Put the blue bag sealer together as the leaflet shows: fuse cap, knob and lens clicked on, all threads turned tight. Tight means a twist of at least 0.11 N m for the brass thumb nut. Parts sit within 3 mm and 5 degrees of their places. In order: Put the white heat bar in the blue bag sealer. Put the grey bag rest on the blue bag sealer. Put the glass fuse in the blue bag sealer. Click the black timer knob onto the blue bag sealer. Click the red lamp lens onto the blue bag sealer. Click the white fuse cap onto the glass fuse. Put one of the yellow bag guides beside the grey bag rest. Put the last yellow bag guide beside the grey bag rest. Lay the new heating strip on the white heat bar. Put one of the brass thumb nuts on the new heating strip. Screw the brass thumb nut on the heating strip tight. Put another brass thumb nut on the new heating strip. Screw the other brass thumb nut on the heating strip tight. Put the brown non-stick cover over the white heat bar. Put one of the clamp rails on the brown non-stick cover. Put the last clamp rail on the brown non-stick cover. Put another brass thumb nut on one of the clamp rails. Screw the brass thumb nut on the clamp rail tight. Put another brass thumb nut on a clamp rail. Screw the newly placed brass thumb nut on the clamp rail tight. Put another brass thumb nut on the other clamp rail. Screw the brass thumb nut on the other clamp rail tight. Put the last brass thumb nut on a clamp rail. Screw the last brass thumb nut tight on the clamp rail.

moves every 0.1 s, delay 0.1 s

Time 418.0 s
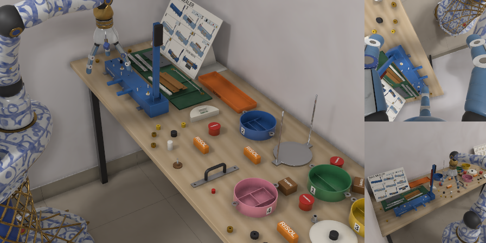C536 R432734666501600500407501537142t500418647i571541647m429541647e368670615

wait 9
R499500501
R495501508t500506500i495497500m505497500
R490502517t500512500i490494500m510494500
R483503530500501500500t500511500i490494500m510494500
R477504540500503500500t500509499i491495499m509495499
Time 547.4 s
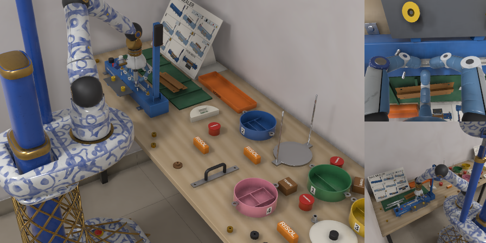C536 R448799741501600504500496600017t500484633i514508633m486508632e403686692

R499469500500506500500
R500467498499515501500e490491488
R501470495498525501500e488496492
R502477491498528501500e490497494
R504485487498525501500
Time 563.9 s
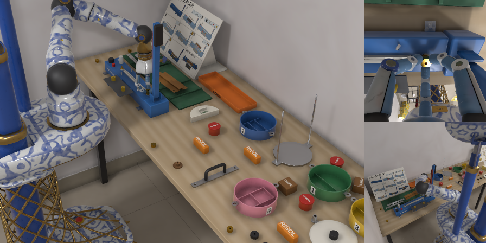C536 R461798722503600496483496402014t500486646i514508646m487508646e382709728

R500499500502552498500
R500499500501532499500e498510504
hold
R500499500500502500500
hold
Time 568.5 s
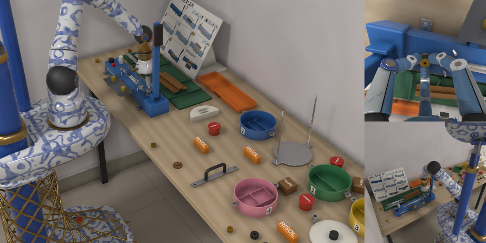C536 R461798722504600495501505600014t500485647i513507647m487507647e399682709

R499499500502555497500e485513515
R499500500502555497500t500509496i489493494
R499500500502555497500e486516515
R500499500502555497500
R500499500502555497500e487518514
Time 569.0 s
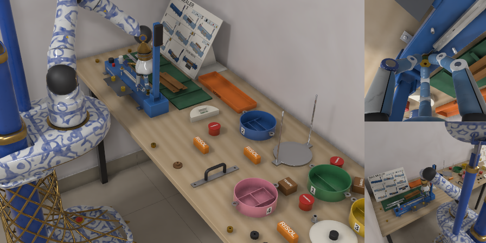C536 R461798722504600495588499547014t500485646i513508646m487508647e391690717

R500500500502555497500
R499500500502555497500e488518512
R500499500502555497500
R500499500502555497500e490519511
R500500500502555497500
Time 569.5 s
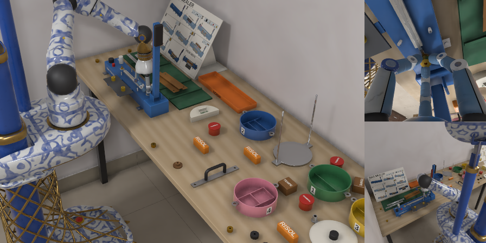C536 R461798722503600495584494446014t500485646i513508647m487508647e385701724

R500500500502555497500
R500499500502555497500e491518509
R500499500502555497500
R500500500502555497500e493518507
R500500500502555497500
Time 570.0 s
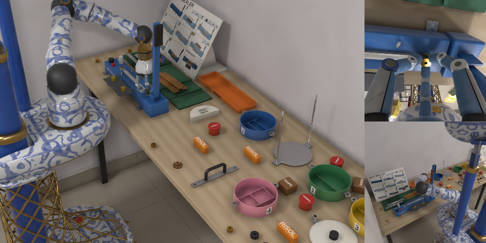C536 R461798722503600495493495400014t500485646i514508647m488508647e382711729

R500499500502551497500
R500499499501532498500e497508503
R500499499500511500500
Rt500508497i486493493
hold
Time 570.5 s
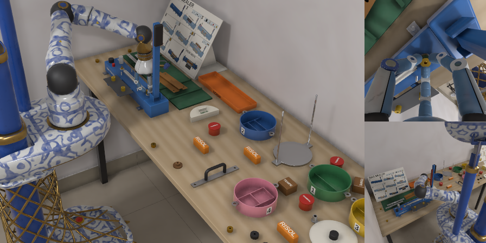C536 R461798722503600495437498422014t500485646i514507647m488508647e381714730

Rt500506497i490495494m508495495
Rt500502499i497498499m503499499
R499499500500497500500t500500499i501500500m500501500
R499499500499488500500t500499500i501501500m499501500
R500499499499477501500t500499500i501501500m498501500e501495498
R500499500499462502500t500498500i502501500m498501500
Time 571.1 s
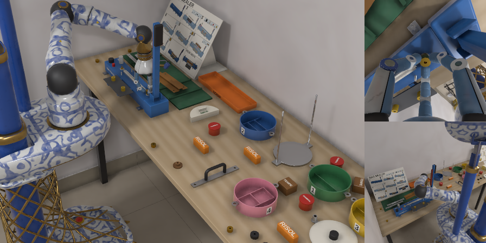C536 R461798722503600495448497415017t500483647i516508648m486508647e381713729

R500500500498450503500t500497500i503501500m497502500e504486495
R500500500498446503500
R501500500498445503500e506483493
R500499500498445503500i500501499
R499499499498445503500e506483491
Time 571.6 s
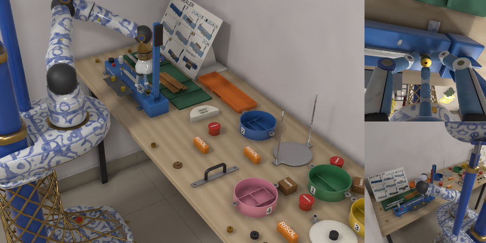C536 R462798722504600495541494409024t500480647i518509648m483510647e384704726

R496500497498444504500
R492500494497444504500e507482490
R498499499498444503500m501499499e508483490
R501500501498444503500
R501500500498444503500e513483488
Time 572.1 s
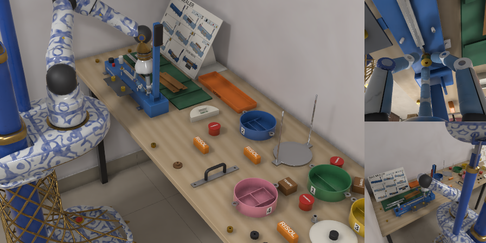C536 R461798722503600495600496493024t500480647i518510647m483510647e389694720

R500499500498445503500
R500499501498445503500e513484487
R500500500498445503500
R500500500498445503500e514487486
R501499500498445504500
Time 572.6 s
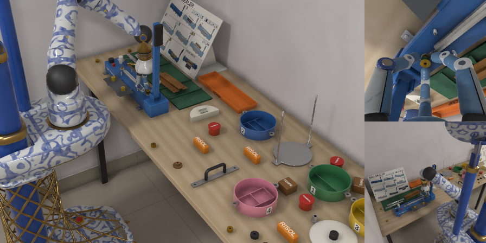C536 R461798722503600495554503584024t500480647i518510647m483510646e396685712

R500499500498445504500e514488486
R500499500499445503500
R500500500498445503500e513490487
R500500500498445503500
R500500500498445503500e512492487
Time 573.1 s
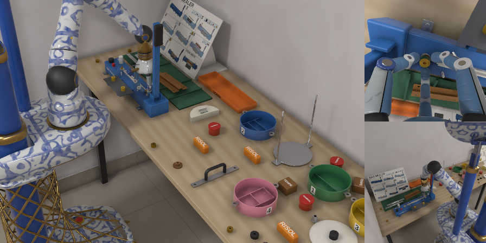C536 R461798722503600494452506587024t500480647i518510647m483510646e405679704

R500500500499449503500
R500500500499469502500
hold
R499500500500499500500
R500500500
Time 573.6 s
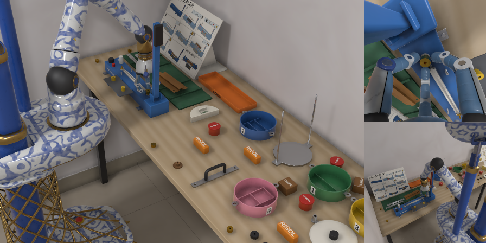C536 R461798723503600494411505545024t500480647i518510647m483510646e408677701

Rt500503500i497499500m502499500
R500500500500501500500t500506500i496498500m504498500
R500500500500503500500i496497500
R500500500501512499500i496497500m504498500
R499500500501523498500t500500499i495497500m504497500e492503507
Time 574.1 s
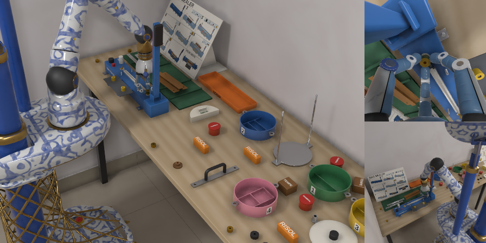C536 R461798723503600495413505549017t500484647i515508647m486509647e408677701

R499500499501538498500t500503499i498499499m501499500
R500500500501550497500t500507497i494498497m505497497e487508514
R500500500501554497500t500511495i491496494m509495494
R499500500502555497500t500511495i489494494m511493493e485511515
R499500500502555497500
